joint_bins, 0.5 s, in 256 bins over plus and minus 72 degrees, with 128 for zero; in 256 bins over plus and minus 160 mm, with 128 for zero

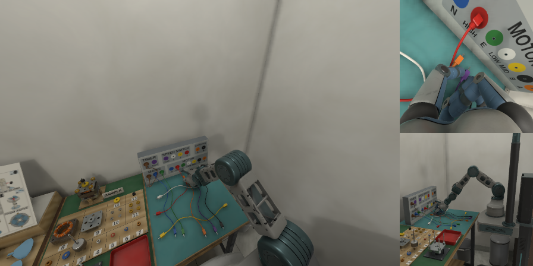R joints 86 -100 47 102 9 -13 101, 641 -77 18, 71 2 -71, 2 -100 0, 9, tips 0 -17 158, -23 0 94, 0 11 158, 17 0 122. Torso joints 586. Base. Camera 22 126 760, 79 -35 -51, -41 -91 0

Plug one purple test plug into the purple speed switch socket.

128 128 128 128 128 128 128 0 128 132 125 128 128 128 128 118 122 128 128 128 128 128 128 128
